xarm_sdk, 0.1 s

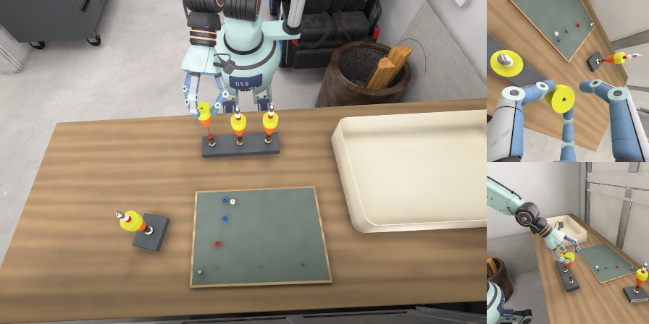R 435 -129 210, 58 -17 -80, 15 -94 31, 46, tips 0 -32 146, 25 15 145, -27 16 147. Base. Camera 842 -24 689, -46 -1 -89, 5 100 -4
arm.set_servo_cartesian([435.5, -129.3, 209.7, 158.9, -31.5, 20.5])
arm.set_gripper_position(273)
arm.move_thumb(0.0, -31.8, 146.2)
arm.move_index(25.1, 14.6, 145.3)
arm.move_middle(-27.2, 16.4, 146.7)
base.move(0.0, 0.0, 0.0)

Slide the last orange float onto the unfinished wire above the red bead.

arm.set_servo_cartesian([435.6, -129.3, 217.0, 158.9, -31.5, 20.6])
arm.set_gripper_position(270)
arm.move_thumb(0.0, -32.3, 146.2)
arm.move_index(26.1, 15.1, 145.3)
arm.move_middle(-27.7, 16.9, 146.7)
base.move(-0.2, 0.0, 0.0)
